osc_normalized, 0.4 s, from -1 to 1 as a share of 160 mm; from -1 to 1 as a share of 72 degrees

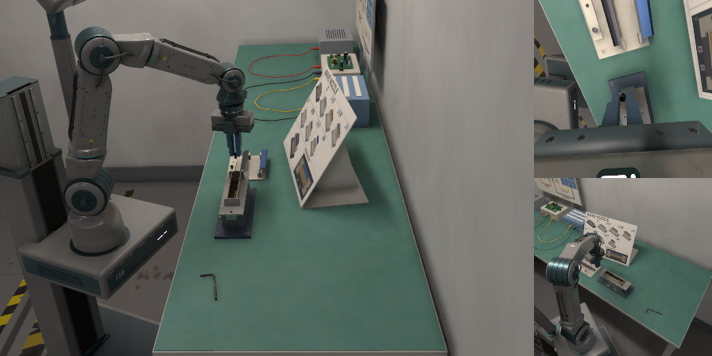R 340 306 129, 0 1 -100, 97 22 0, 9. Base. Camera 1124 -1031 909, -40 78 -49, 90 43 -5

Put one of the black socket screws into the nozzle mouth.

[0.069, -0.105, -0.120, 0.002, -0.004, 0.172, 1.00, 0.000, 0.000, 0.000]
